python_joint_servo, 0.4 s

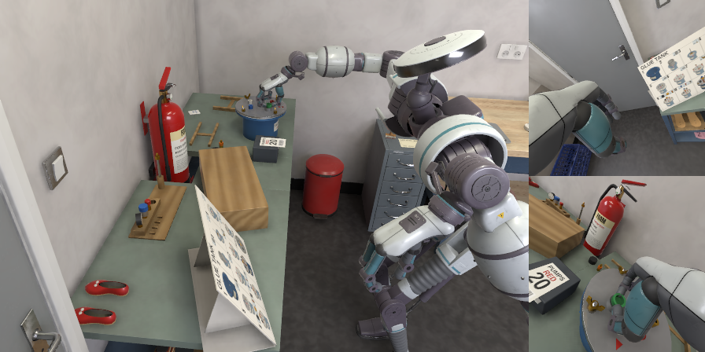R joints 132 108 -101 108 91 -49 -6, 545 -676 167, 9 1 -100, 99 9 9, 8, tips 24 37 132, 26 76 135, 9 55 80. L joints 8 68 72 127 79 -108 25, 417 593 383, 0 0 -100, -97 -26 0, 40, tips 21 -27 153, 30 -88 155, 6 -88 154. Torso joints 402. Base. Camera 721 1152 1006, -8 -83 -56, -100 7 3
right.servo_j([2.295, 1.883, -1.768, 1.886, 1.586, -0.850, -0.112])
right.gripper.move(0.008)
right.move_thumb(0.024, 0.037, 0.132)
right.move_index(0.026, 0.076, 0.135)
right.move_middle(0.009, 0.055, 0.080)
left.servo_j([0.132, 1.184, 1.257, 2.213, 1.372, -1.890, 0.443])
left.gripper.move(0.040)
left.move_thumb(0.021, -0.027, 0.153)
left.move_index(0.030, -0.088, 0.155)
left.move_middle(0.006, -0.088, 0.154)
torso.move(0.402)
base.move(0.000, 0.000, 0.000)

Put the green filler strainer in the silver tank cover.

right.move_thumb(0.024, 0.036, 0.132)
right.move_index(0.026, 0.077, 0.135)
right.move_middle(0.009, 0.055, 0.081)
left.gripper.move(0.041)
